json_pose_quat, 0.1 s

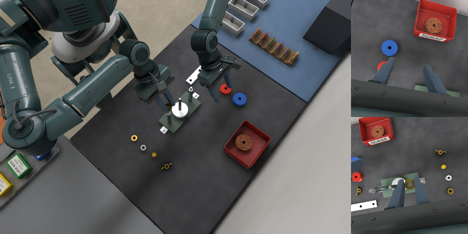R 452 -64 160, 49 -1 -87, -1 -100 0, 21. L 546 110 106, 50 -1 -87, -1 -100 1, 62. Base. Camera 677 -271 864, -24 26 -94, 76 65 -2
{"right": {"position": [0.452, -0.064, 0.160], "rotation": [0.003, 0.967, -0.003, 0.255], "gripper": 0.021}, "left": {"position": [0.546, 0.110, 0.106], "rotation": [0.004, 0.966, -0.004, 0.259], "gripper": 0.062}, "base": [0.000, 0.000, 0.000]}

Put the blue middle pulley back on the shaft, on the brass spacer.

{"right": {"position": [0.454, -0.021, 0.157], "rotation": [0.000, 0.967, -0.002, 0.255], "gripper": 0.011}, "left": {"position": [0.578, 0.155, 0.059], "rotation": [0.004, 0.965, -0.004, 0.261]}}
